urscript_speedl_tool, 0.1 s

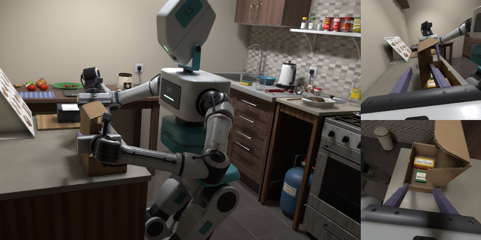R -300 451 1277, 24 81 -53, -91 0 -42, 83. L -276 391 1067, -42 17 89, 90 0 43, 60. Base. Camera 1385, 2 28 96, 100 -9 0

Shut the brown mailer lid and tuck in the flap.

speedl(in_tool([0.000, 0.000, 0.000, 0.00, 0.00, 0.00]), a=5) # right
rq_move(88) # right
speedl(in_tool([-0.002, -0.004, 0.000, 0.00, 0.00, 0.00]), a=5) # left
rq_move(210) # left
set_base([0.000, 0.000, 0.00])
